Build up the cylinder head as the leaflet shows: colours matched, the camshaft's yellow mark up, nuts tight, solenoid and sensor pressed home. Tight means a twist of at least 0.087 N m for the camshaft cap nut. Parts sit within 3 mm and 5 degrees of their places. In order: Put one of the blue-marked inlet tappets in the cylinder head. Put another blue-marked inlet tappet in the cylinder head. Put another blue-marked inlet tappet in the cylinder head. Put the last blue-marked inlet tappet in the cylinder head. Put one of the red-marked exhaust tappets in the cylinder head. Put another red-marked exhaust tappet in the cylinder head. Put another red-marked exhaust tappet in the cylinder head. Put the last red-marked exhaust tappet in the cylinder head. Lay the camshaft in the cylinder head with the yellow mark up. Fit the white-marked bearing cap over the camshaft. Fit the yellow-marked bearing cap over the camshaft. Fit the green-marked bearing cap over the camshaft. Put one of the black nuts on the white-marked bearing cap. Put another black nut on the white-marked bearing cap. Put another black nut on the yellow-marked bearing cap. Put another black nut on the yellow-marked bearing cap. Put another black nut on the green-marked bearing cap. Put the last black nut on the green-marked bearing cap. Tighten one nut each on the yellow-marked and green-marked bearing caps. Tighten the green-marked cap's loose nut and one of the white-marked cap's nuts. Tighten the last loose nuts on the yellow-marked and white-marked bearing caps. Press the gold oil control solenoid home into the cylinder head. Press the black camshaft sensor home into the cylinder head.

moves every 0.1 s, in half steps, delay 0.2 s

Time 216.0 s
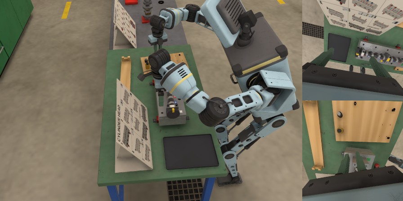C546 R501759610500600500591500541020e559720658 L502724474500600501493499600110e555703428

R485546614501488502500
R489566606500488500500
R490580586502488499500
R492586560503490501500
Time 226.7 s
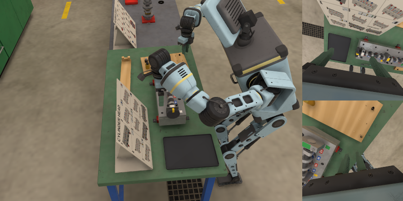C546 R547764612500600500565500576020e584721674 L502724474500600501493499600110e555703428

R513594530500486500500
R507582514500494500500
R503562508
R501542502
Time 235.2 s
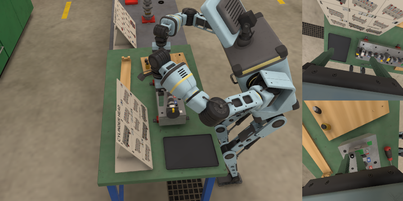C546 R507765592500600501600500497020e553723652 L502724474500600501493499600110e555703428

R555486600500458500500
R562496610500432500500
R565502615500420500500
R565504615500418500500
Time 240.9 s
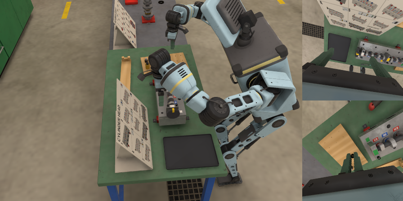C546 R525754610501600500485500401009e573721668 L502724474500600501493499600110e555703428

R475512435500450500500e447504456
R479518447500474500500
R488522467
R496520486498498501500
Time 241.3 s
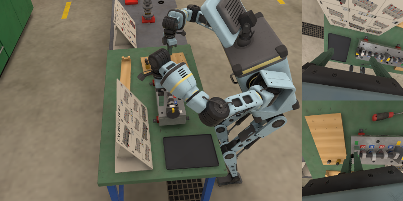C546 R520755598500600501530501405009e560722659 L502724474500600501493499600110e555703428

R498510497
R499504498
R500502500
R500502500
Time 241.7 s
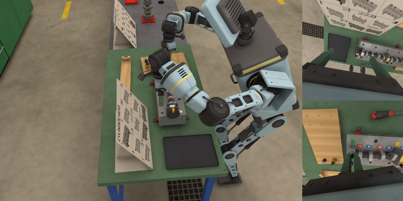C546 R518759593500600500535500406009e557723657 L502724474500600501493499600110e555703428

hold
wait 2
R500508500502500499500
R499516503
R499516503
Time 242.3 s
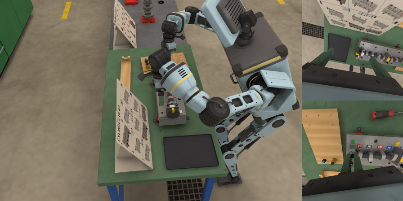C546 R518759593500600500534500406009e557723657 L502724474500600501493499600110e555703428

R498512501
R500510500
R500510500
R500510500
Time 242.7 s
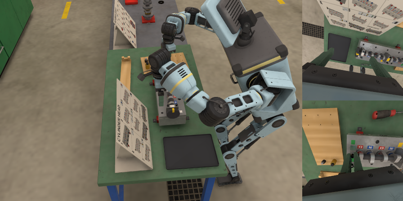C546 R518762594500600501534501406009e557724657 L502724474500600501493499600110e555703428

R500510500
R500510500
hold
R501502502
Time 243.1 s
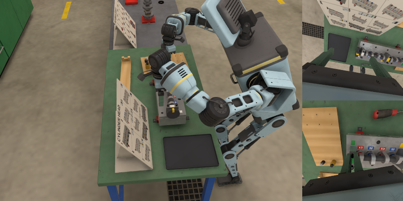C546 R518764593500600501534501406009e558725657 L502724474500600501493499600110e555703428

hold
hold
L504508517500498500460e499496503
L510516537500490500460e500482507
L516524559500460500460e503464512
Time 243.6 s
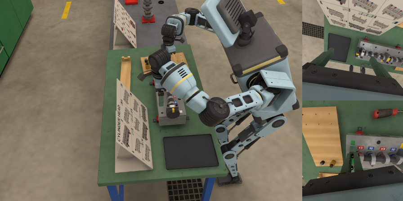C546 R518765593500600501534501406009e558726657 L502724474500600501493499600110e555703428

L519530572500428500460e507450517
L520532573500410500460e507444524
L518532570500404500460e500460529
L518530567500402500473e492480532
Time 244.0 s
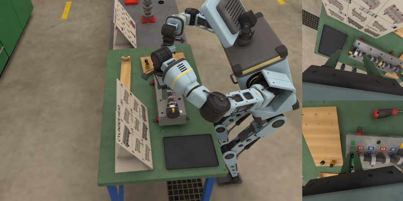C546 R518765593500600501534501406009e558726657 L505729485500600500465500594061e556697430

L520530569500402500500e487490535
L520530569500400500500e486488541
L518530570501398502500
L518530570501398502500
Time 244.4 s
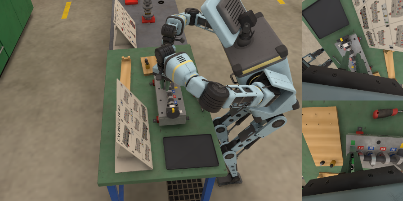C546 R518765593500600501534501406009e558726657 L509736500500600500412500548020e554691437

L519530572500396500500
L520532573500394500500e491484554
L519532572500394500500e494480559
L520532573500394500500
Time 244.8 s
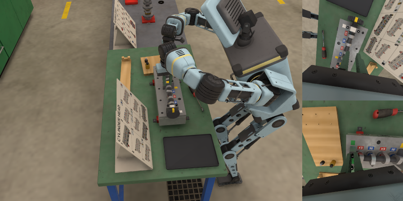C546 R518765593500600501534501406009e558726657 L513743515500600500404500474020e551688447

L519530572501396502500
L520530569501402502500
L519528564500418500500
L516526559500438500500
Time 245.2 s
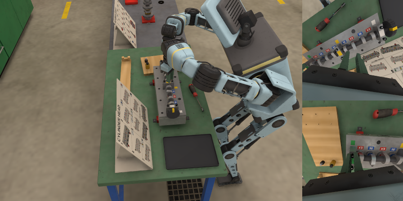C546 R518765593500600501534501406009e558726657 L517749528501600500442500419020e550685461

L511520545501464502500e502496542
L509514532503484501500e502496528
L504508517e500500514
L501504509500500500500e498504508
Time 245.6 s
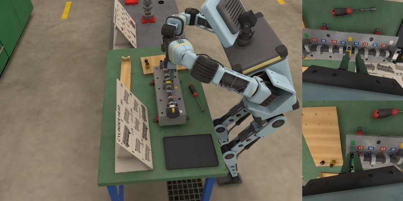C546 R518765593500600501534501406009e558726657 L521755542500600500494500400020e550684472

L501502504
hold
hold
hold
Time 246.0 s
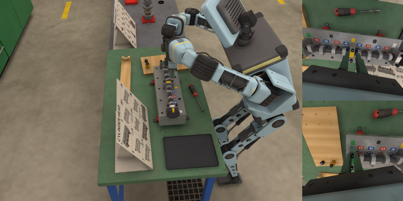C546 R518765593500600501534501406009e558726657 L521756545500600501496501400020e550684475

hold
L500512500
L500524500
L501532502
L501532502
